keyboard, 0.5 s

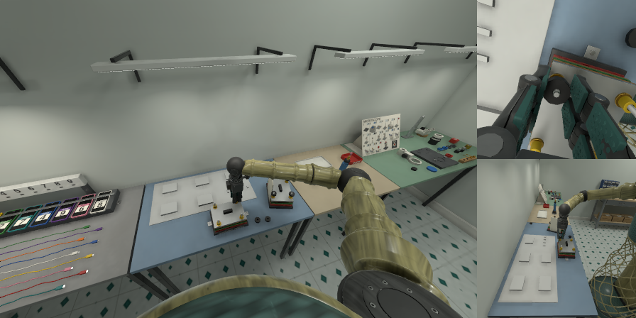R -14 719 543, -1 100 1, 29 1 -96, 27. Base. Camera 831, 0 64 77, 100 0 0

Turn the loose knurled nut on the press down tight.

> z11
